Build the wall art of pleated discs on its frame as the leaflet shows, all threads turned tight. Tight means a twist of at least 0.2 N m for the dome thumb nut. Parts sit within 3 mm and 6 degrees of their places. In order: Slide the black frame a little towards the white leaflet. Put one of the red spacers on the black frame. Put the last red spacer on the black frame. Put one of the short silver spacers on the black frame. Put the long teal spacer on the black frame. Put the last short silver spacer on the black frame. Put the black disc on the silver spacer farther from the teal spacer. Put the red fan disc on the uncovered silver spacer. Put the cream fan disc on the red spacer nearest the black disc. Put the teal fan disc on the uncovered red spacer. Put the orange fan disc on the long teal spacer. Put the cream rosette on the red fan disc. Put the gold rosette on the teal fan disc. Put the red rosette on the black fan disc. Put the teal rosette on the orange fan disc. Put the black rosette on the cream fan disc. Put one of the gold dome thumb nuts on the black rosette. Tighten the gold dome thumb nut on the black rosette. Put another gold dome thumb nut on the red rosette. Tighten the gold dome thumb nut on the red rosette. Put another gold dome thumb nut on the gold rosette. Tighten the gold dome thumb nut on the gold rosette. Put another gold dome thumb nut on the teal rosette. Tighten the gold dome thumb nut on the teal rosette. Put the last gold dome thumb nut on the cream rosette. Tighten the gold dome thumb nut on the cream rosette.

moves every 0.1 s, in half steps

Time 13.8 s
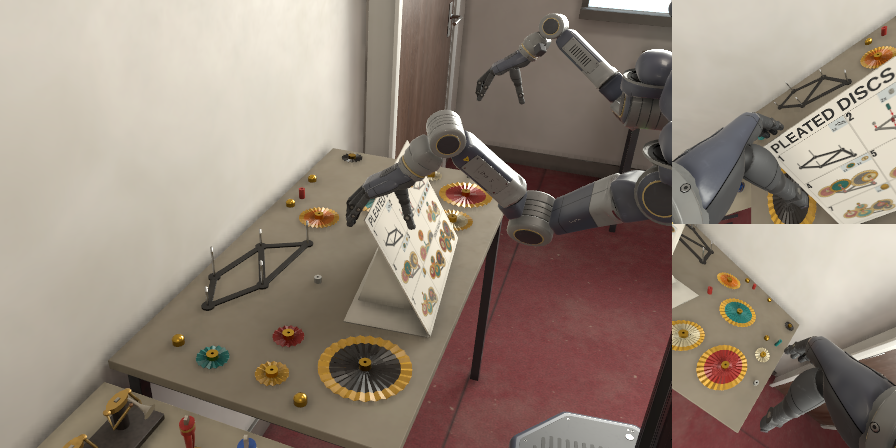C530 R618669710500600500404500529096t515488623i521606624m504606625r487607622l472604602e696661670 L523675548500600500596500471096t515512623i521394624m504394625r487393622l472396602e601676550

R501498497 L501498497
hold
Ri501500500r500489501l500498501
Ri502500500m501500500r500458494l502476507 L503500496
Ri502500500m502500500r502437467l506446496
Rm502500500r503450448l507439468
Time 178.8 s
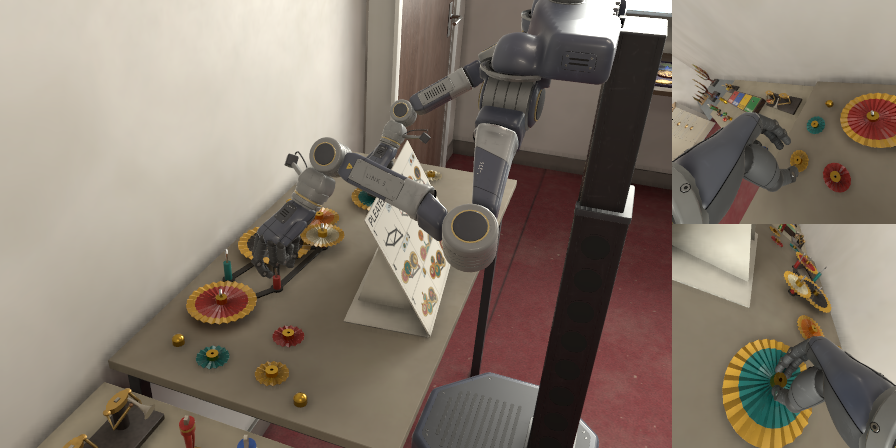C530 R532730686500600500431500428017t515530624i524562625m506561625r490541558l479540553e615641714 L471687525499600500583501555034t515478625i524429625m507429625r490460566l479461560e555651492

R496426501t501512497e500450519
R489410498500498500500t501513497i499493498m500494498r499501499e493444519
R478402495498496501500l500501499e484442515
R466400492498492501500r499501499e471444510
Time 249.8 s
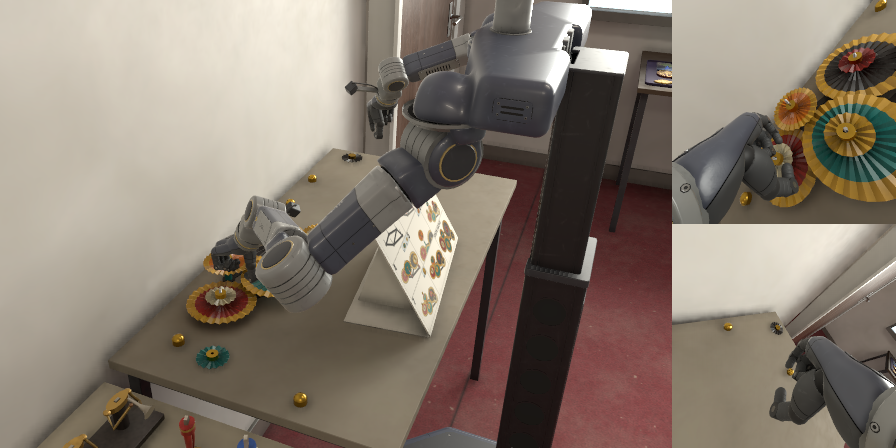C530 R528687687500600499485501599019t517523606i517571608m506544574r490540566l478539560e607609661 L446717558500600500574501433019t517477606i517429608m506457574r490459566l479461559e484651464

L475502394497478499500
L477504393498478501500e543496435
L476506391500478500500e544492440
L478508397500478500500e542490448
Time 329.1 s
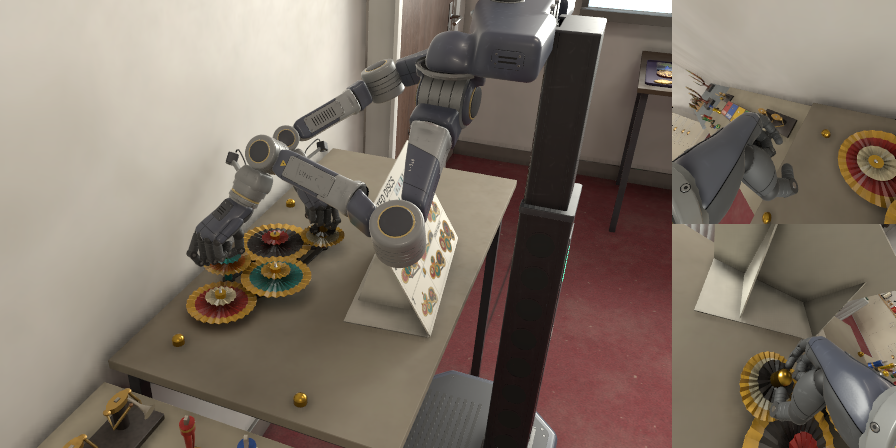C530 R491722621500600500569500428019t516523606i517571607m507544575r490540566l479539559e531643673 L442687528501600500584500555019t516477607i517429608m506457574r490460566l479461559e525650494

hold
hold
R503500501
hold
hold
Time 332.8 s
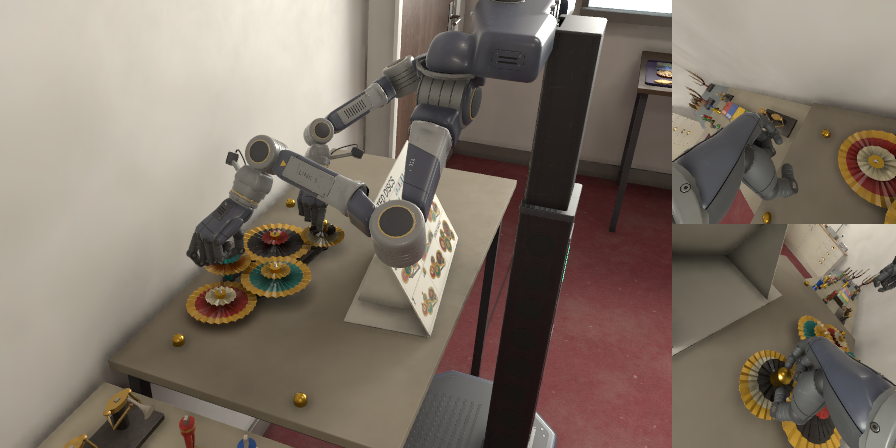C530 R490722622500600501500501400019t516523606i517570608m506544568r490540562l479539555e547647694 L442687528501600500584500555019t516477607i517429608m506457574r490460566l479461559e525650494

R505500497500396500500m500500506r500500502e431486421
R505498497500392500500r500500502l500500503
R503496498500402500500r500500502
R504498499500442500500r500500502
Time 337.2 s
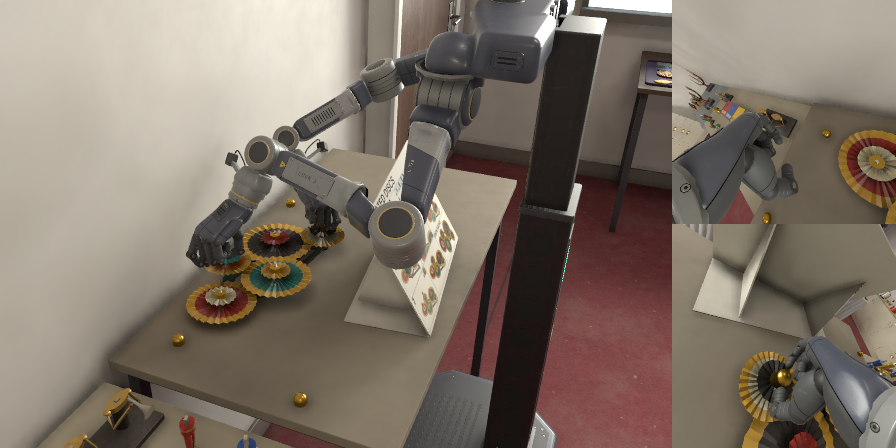C530 R491722621500600500569500428019t517523606i517571608m507544574r490540566l478539559e531643673 L442687527501600500584499555019t516477607i517429608m506457574r490460566l479461559e525650494

Rl500500501
hold
Rt500503500i500498500
R502498499501502502500t501511500i501489500
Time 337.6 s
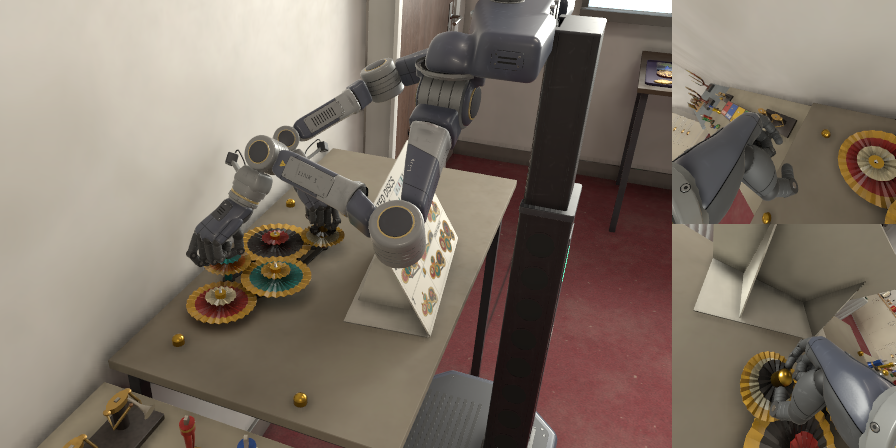C530 R491722621500600500569500428019t517524606i517571608m507544574r490540566l478539559e531643673 L442687528501600500584499555019t516477607i517429608m506457574r490460566l479461559e525650494

R500498500501504502500t500502500i500498500
R501498502500504500500t500503499i500498499m500500498r500500498l501500499
R503500501500506500500t501504497i501497497m500500497r500500497l501500497
R503500501500506500500t501506497i501495497m500500497
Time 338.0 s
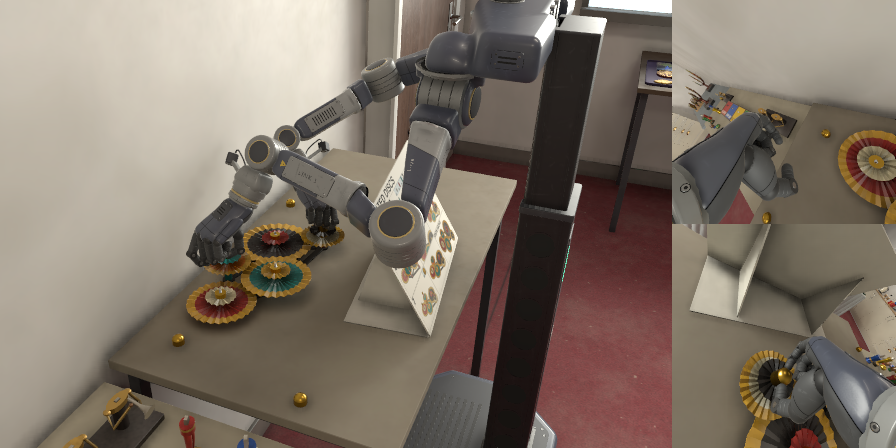C530 R491722621500600500566501425012t517528606i518566607m507544571r490540564l479540557e532643674 L442687528501600500584499555019t516477607i517429608m506457574r490460566l479461559e525650494

R503498501498508501500t501507498i501493498m500500497r500500497l501500497
R504498502498540501500t501507498m500500497r500500497
R502498503500580500500m500500497l500500498e551516577
R502498503500602500500t501508497m500500497r500500497l500500498
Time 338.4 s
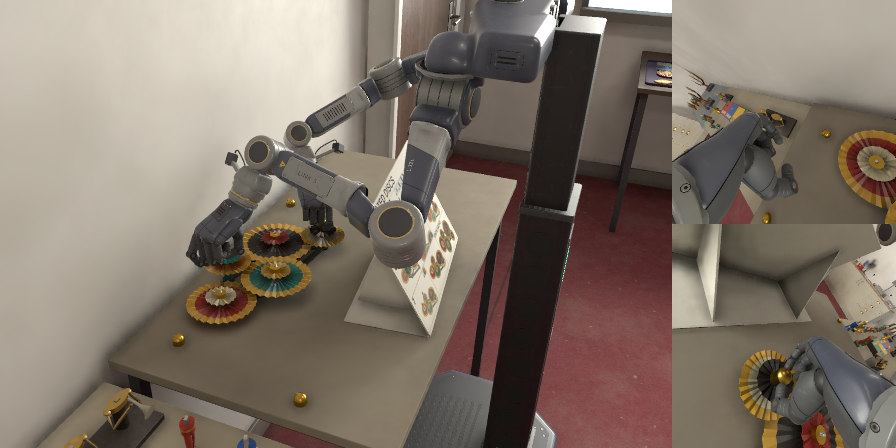C530 R490722621500600500540501408011t517528606i518565607m507544568r490540561l479540555e537645683 L442687527501600500584499555019t516477607i517429608m506457574r490460566l479461559e525650494

R503500505500608500500m500500497l500500498e568510582
R502500503498596501500m500500497r500501497l500501498
R501500502498580501500
R503500501500570500500m500501498r500501498l500501498e515474531
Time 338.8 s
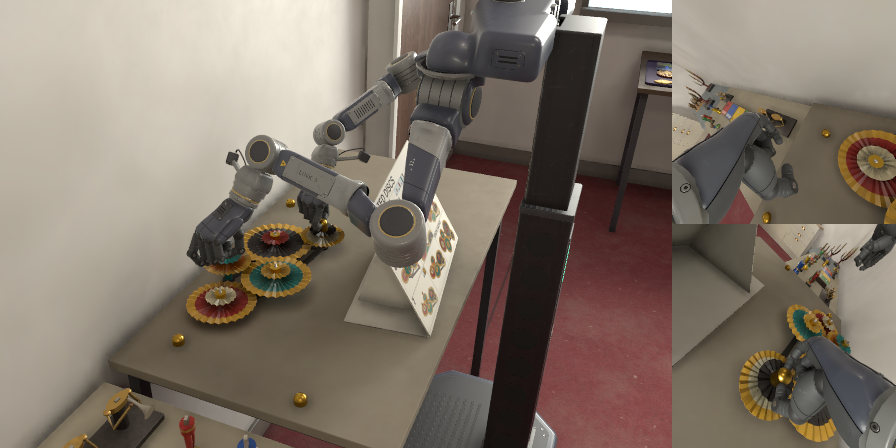C530 R491722622500600500463500407011t517529606i518565607m507544565r490540558l479541552e550646698 L442687528501600500584500555019t516477607i517429608m506457574r490460566l479461559e525650494

R503500501500562500500e513486520
R504500499500558500500e524516511
R504500499500560500500m500500499r499501499l500501499
R502498499500556500500
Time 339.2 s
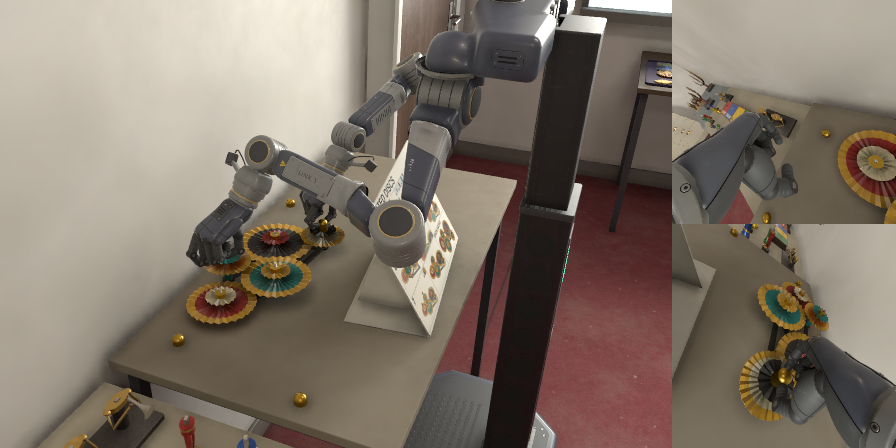C530 R491722623500600500426500432011t516529606i517565607m507545563r490541557l478541551e555648701 L442687528501600500584499555019t516477607i517429608m506457574r490460566l479461559e525650494

R502498499500534500500
R500498500500512500500r500502499
hold
hold
R503500501500500500500
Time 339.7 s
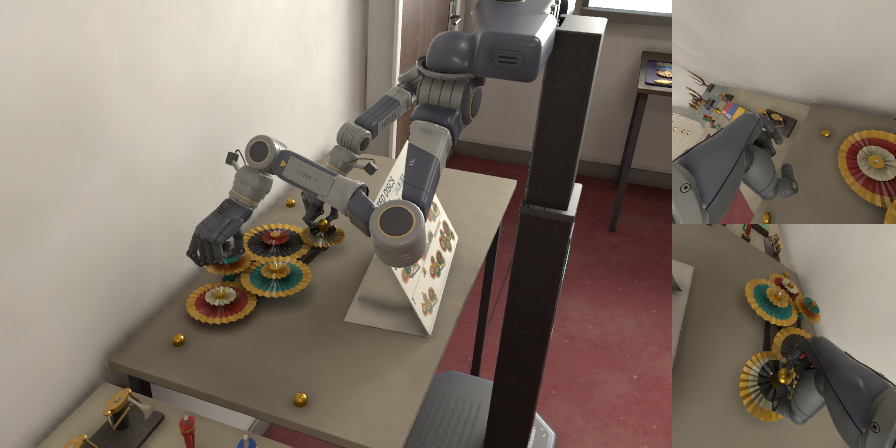C530 R491722623500600499420500440011t516529606i517565607m507545563r490543556l478542550e558653700 L442687528501600500584500555019t516477607i517429608m506457574r490460566l479461559e525650494

hold
hold
hold
R503498501500500500500
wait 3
R502498499503498501500t502507497
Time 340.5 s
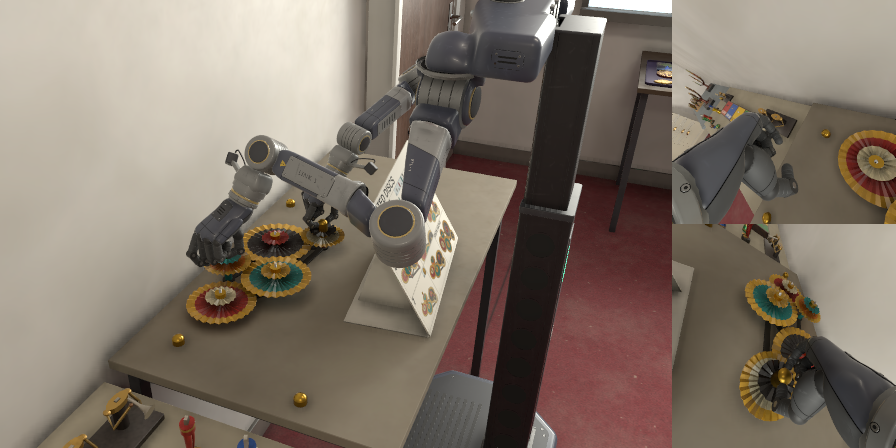C530 R491722623500600499420499440011t516529606i517565608m507545563r490543556l478542550e559653700 L442687528501600500584499555019t516477607i517429608m506457574r490460566l479461559e525650494

R499500498503492501500t501503499i501497499
R501500497500472500500t500499500i500501500
R501500497500452500500t499498500i499502500
R500500500503448501500t499497501i499503500
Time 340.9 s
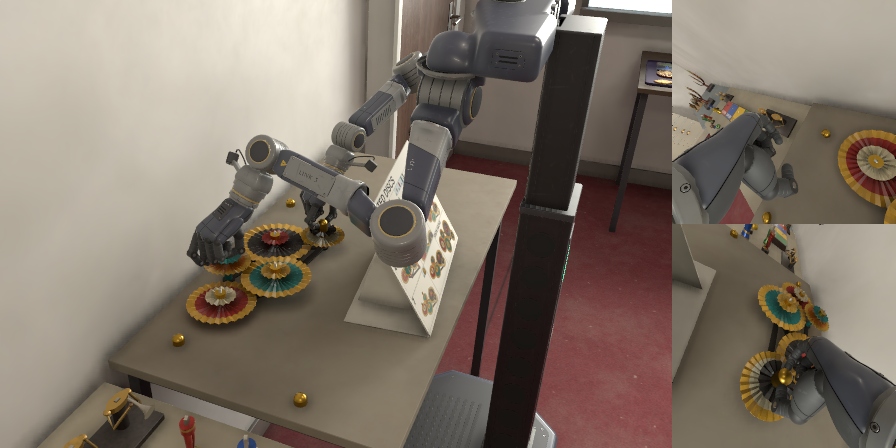C530 R491722622500600500434500425014t517527606i517567608m507545563r490543556l478542550e553645701 L442687528501600500584500555019t516477607i517429608m506457574r490460566l479461559e525650494

R498498501501450502500t499496501i499504500
R500498500500446500500t500497500i500503500
R503498501500438500500t500498499m500499504r500498504l500499503
R506500498500426500500m500498507
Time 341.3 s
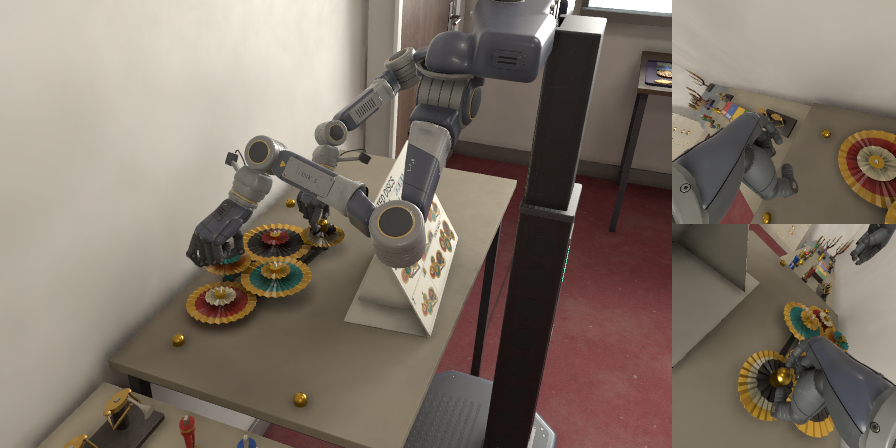C530 R490722622500600501470501405019t516523607i517570608m507544564r490542556l478542551e548644698 L442687528501600500584499555019t516477607i517429608m506457574r490460566l479461559e525650494

R505500497500414500500t501500500m500499508r500498507l501498506
R502498496500408500500m500500506l501499503e443496435
R503498498500406500500m500501504r500499504
R504498499500406500500m500500503r500500502l500500502
